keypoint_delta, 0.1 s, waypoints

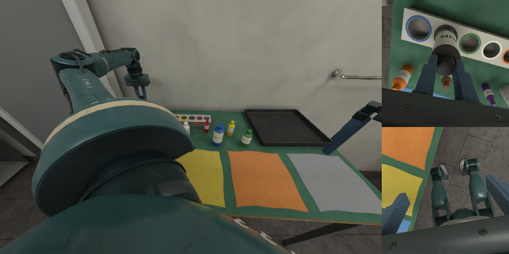R 273 171 89, 0 100 0, 50 0 -87, 110. L -275 345 651, -1 100 0, 100 1 0, 23. Base. Head 60 41. Camera 520, 0 66 75, 100 0 0

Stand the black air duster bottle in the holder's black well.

R500500500 L499503501479499498525499499 B500500500 E499500
